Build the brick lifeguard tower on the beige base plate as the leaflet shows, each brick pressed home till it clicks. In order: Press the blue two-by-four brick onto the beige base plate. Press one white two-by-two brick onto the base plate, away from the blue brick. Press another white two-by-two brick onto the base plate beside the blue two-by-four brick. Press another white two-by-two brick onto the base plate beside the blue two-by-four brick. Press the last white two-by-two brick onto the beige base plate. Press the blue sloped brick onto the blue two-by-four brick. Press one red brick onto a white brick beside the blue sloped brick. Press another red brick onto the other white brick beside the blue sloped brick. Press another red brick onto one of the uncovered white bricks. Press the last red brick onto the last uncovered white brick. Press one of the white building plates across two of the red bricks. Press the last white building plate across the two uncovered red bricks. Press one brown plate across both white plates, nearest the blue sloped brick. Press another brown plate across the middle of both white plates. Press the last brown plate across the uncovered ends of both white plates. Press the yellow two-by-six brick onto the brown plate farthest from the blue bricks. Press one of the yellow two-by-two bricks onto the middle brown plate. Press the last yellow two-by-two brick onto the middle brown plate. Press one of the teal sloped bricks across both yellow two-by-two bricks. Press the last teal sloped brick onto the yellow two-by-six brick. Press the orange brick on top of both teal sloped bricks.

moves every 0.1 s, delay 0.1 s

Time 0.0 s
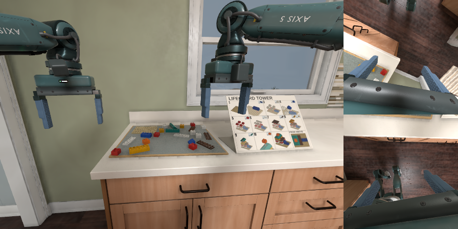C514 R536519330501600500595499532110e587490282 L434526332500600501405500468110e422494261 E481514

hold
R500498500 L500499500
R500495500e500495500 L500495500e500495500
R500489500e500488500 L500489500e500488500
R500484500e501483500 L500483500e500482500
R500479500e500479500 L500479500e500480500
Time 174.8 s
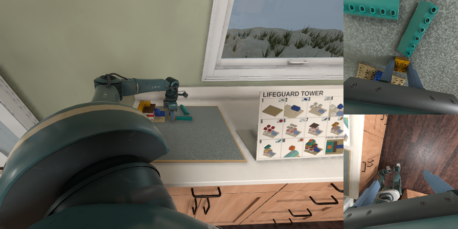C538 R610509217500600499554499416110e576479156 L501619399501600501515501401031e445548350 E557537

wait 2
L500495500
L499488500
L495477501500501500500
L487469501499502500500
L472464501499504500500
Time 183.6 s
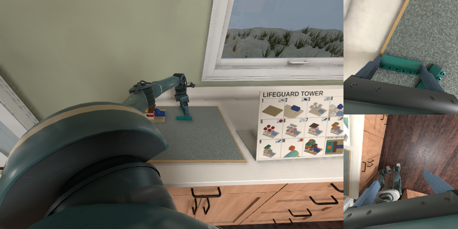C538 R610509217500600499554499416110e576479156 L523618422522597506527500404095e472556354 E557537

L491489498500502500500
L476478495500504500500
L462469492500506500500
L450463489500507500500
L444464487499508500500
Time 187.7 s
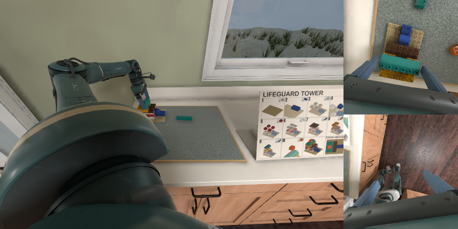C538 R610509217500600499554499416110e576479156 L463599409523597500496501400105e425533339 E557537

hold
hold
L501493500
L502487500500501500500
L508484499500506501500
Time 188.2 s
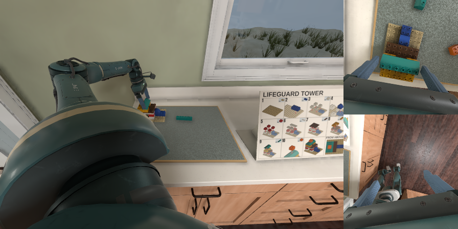C538 R610509217500600499554499416110e576479156 L464597409522597500496501400105e425533339 E557537

L516485496500513502505
L527491495500522503500
L535497494501529504500
L540501493502533504500
L542501492502535504500
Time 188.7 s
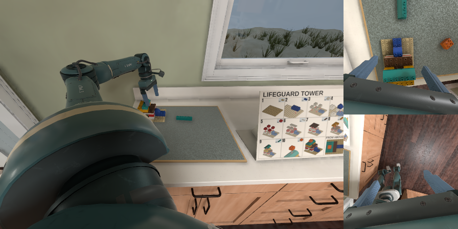C538 R610509217500600499554499416110e576479156 L476592407516598494461501408110e430536343 E557537

L542501493502535504500
L542502494503534504500
L542505494504534503500
L542510494504534503500
L542520494504534502500e527510509
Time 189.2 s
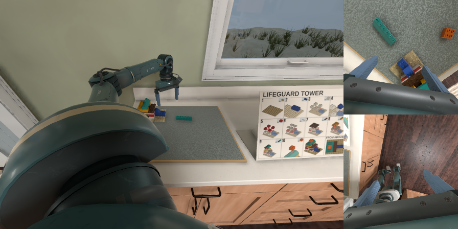C538 R610509217500600499554499416110e576479156 L498594403505600494414501449110e444545350 E557537

L542530494504534502500e527511507
L539533496505531501500
L534533496504528500500
L523524497503519500500
L512515498501510500500
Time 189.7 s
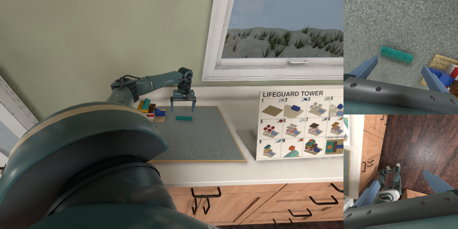C538 R610509217500600499554499416110e576479156 L518609400500600500400500503110e457551353 E557537

L505506500501504499500
hold
L500500500500500500500
hold
hold
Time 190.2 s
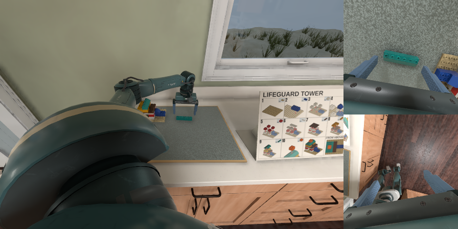C538 R610509217500600499554499416110e576479156 L520611400501600501400501509110e460553354 E557537

L500505500
L500511500500500499500
L500514500
L500513500
L500511500
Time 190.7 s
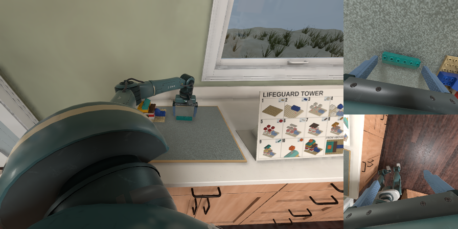C538 R610509217500600499554499416110e576479156 L520615400501600501400501509110e460554353 E557537

L500510500
hold
L500502500
hold
L500500500500500500460
L500500500500500500460
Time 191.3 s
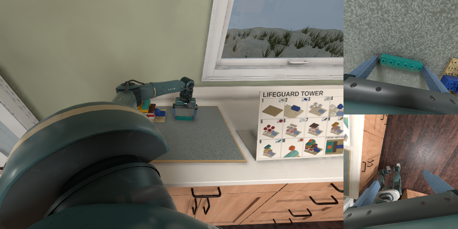C538 R610509217500600499554499416110e576479156 L520619400501600501400501509110e460555353 E557537

L500500500500500500460
L500500500500500500460
L500500500500500500490
L500500500500500500490
L500500500500500500490
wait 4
L497495501500498500500
L492488501500494500500
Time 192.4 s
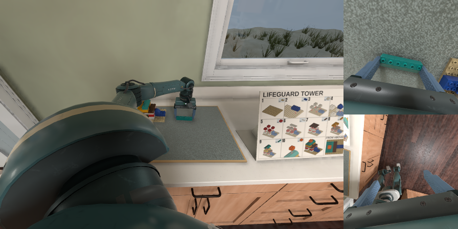C538 R610509217500600499554499416110e576479156 L520619400501600501400501509095e460555353 E557537

L482477502500487500500
L471469503500480500500
L462464506500473500500
L457464506499469500500
L455465506499468500500
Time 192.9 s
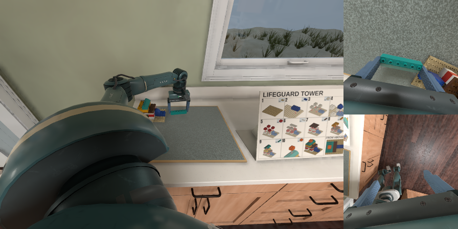C538 R610509217500600499554499416110e576479156 L507605402501600501403502475095e447547351 E557537

L454468506500468500500
L454478506500468500500
L454489506500468501500
L454497506500468501500
L455500506500468500500
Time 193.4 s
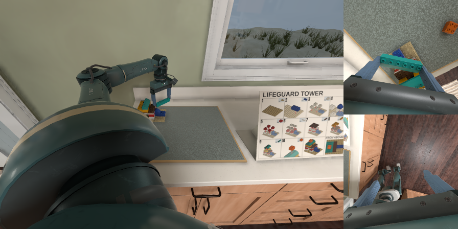C538 R610509217500600499554500416110e576479156 L485593405501600501430501429095e436540346 E557537

L455500507500468500500
L455500506500469500500
L458499505500471500500
L465499505500476500500
L477500503500484501500
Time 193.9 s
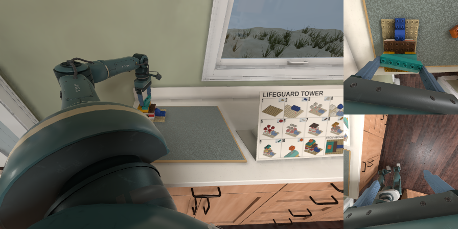C538 R610509217500600499554500416110e576479156 L459593409501600501484501401095e426533340 E557537

L488500502500491501500
L495500501
hold
hold
hold
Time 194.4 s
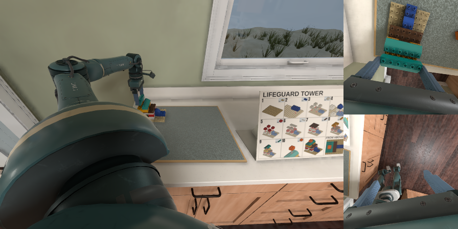C538 R610509217500600499554499416110e576479156 L454593409500600501495501400095e426533340 E557537

L501505500
L501510501
L501513501500500499500
L500513500
L500510499
L501505499
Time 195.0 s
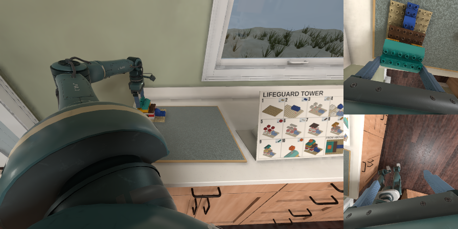C538 R610509217500600499554499416110e576479156 L455599409500600500495500400095e426533340 E557537

L502502500
L503501500
L501501501
L499500502
L498500500e498504499
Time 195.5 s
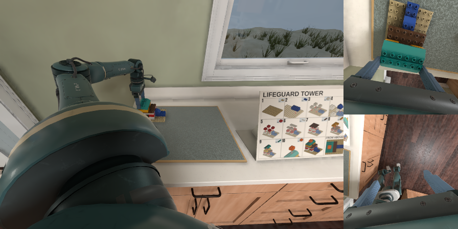C538 R610509217500600499554499416110e576479156 L455599410501600501495501400095e427533340 E557537

L499501498e497502497
L500506498
L500512499500500501500
L500518500499500501500
L500523499498500502500
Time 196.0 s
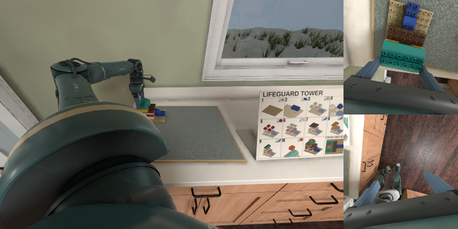C537 R610509217500600500554500416110e575479157 L455599410501600502495502400095e426534341 E557537

L500523499
hold
L500516499
hold
hold
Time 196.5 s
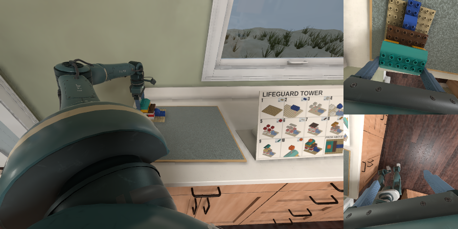C537 R610509217500600500554500416110e575480157 L455602410500600501496501400095e427535341 E557537

L500516500
L500517501
L500518501
hold
hold
L500519501
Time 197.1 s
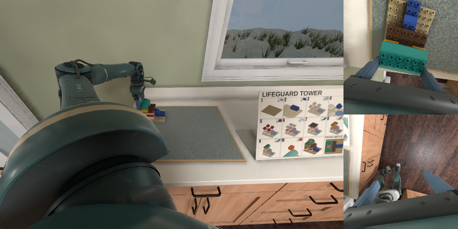C537 R610509217500600500554500416110e575480157 L455602410500600501496501400095e427535342 E557537

L500519501
L500516502
L500516502
hold
hold
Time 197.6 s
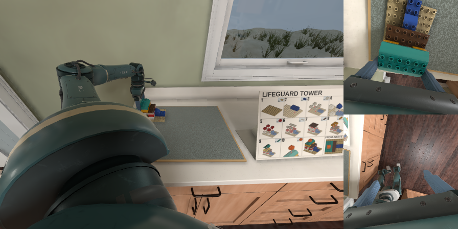C537 R610509217500600500554500416110e575479157 L455604410500600500496500400096e428535342 E557537

hold
hold
L500506501500501500500
L500499500501501499500
L501498500
L501498500501500499510
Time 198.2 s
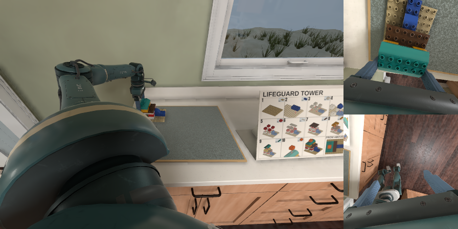C538 R610509217500600499554499416110e576479156 L455603409500600500495500400095e427534340 E557537

L501498500500500500509
L500499500500500500500
hold
hold
hold
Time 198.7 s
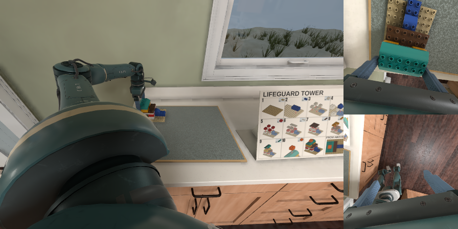C538 R610509217500600499554499416110e576479156 L455603409500600501495501400104e427534340 E557537

L500491500
L500482500
L500478500
L499480500
L496488501
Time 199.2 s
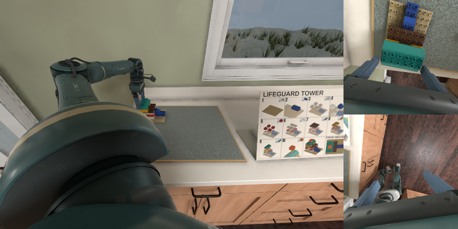C538 R610509217500600499554499416110e576479156 L455597409500600501495501400104e426533340 E557537

L493496501500500499500
L495500500
hold
hold
L500501500500500500460
L500501500500500500460
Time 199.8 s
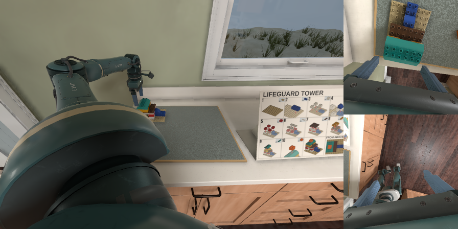C538 R610509217500600499554499416110e576479156 L453594409501600501495501400104e425532339 E557537

L500500500500500500460
L500500500500500500460
L500500500500500500460
L500500500500500500460
L500500500500500500460
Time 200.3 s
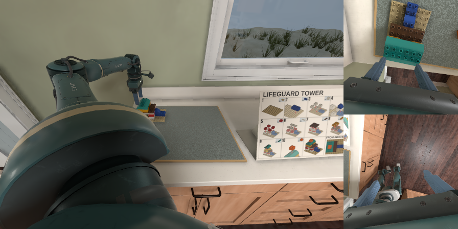C538 R610509217500600499554499416110e576479156 L453594409501600501495501400068e425532339 E557537

L500500500500500500463
hold
hold
hold
hold
